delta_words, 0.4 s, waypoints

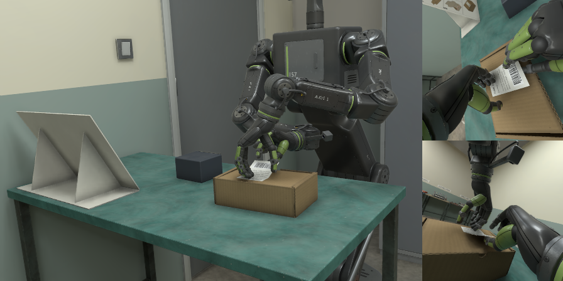R 127 288 1162, -59 55 -59, -57 -80 -19, 13, tips 17 26 125, 16 63 126, 6 44 74, -10 40 66, -21 39 60. L 113 299 1080, 18 96 -20, 92 -24 -32, 49, tips 15 -14 124, 22 -78 125, 4 -79 126, -12 -80 122, -28 -82 109. Base. Camera 399, -1 19 98, 100 6 0

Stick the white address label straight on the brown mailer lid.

R right 15 up 3 away 20 tipaway 0 close 3t498504500i501500500m500500500r500500500l500500499 L right 2 down 4 near 1 tipnear 1 tipright 1 open 3t500500500i499493501m500500500r500500500l500500500 B500500500
